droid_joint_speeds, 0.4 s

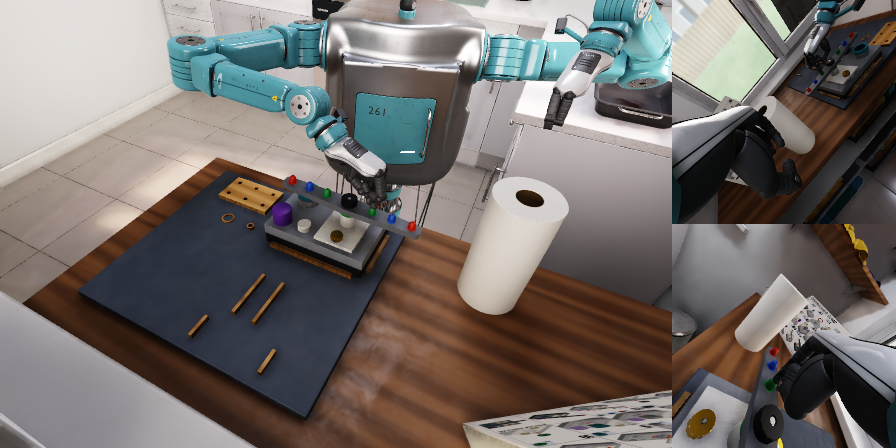R joints 105 43 -97 117 75 -37 25, 473 -29 157, 14 22 -97, 49 83 25, 0, tips 21 44 80, 17 48 125, 6 44 74. L joints 122 89 -72 135 109 -84 21, 329 298 280, 0 0 -100, -87 50 0, 12, tips 17 -27 106, 18 -66 108, 7 -43 74. Torso joints 309. Base. Camera 1066 -29 650, -72 -9 -68, -14 99 2

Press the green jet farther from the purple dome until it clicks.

[0.08, 0.01, 0.05, 0.01, 0.13, -0.06, -0.04, 1.00, 0.000, 0.000, 0.000, 0.000, 0.000, 0.000, 0.000, 0.000, 0.000, 0.01, 0.01, 0.01, 0.01, 0.01, 0.00, 0.00, 0.87, 0.000, 0.000, 0.000, 0.000, 0.000, 0.000, 0.000, 0.000, 0.000, 0.000, 0.000, 0.000, 0.000]
